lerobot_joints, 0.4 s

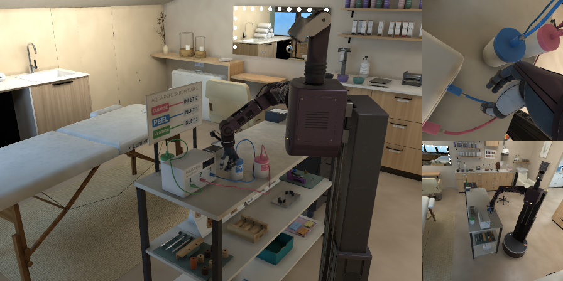R joints 45 75 -83 86 76 -60 147, 365 -436 953, 31 39 -87, -57 -65 -50, 26, tips 12 20 104, 20 59 106, 5 59 106, -8 34 54, -18 33 48. Torso joints 878. Base. Camera 219 1200 1713, 12 -93 -35, -99 -12 0
{"j1.pos": 45.3, "j2.pos": 74.9, "j3.pos": -82.6, "j4.pos": 86.2, "j5.pos": 75.9, "j6.pos": -60.3, "j7.pos": 146.5, "grip.pos": 32, "thumb_x.pos": 12.1, "thumb_y.pos": 20.2, "thumb_z.pos": 104.3, "index_x.pos": 19.8, "index_y.pos": 58.7, "index_z.pos": 105.8, "middle_x.pos": 4.9, "middle_y.pos": 58.9, "middle_z.pos": 105.6, "ring_x.pos": -8.2, "ring_y.pos": 33.6, "ring_z.pos": 54.1, "little_x.pos": -18.3, "little_y.pos": 33.3, "little_z.pos": 47.5, "t1.pos": 877.8, "forward.pos": 0.0, "left.pos": 0.0, "turn_left.pos": 0.0}

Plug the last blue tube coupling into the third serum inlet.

{"j1.pos": 44.6, "j2.pos": 77.2, "j3.pos": -82.6, "j4.pos": 90.0, "j5.pos": 75.5, "j6.pos": -60.1, "j7.pos": 148.1, "grip.pos": 32, "thumb_x.pos": 12.0, "thumb_y.pos": 20.1, "thumb_z.pos": 104.4, "index_x.pos": 19.9, "index_y.pos": 58.6, "index_z.pos": 105.8, "middle_x.pos": 4.9, "middle_y.pos": 58.9, "middle_z.pos": 105.7, "ring_x.pos": -8.2, "ring_y.pos": 33.6, "ring_z.pos": 55.8, "little_x.pos": -17.9, "little_y.pos": 33.2, "little_z.pos": 49.1, "t1.pos": 877.8, "forward.pos": -0.1, "left.pos": -0.1, "turn_left.pos": 0.0}
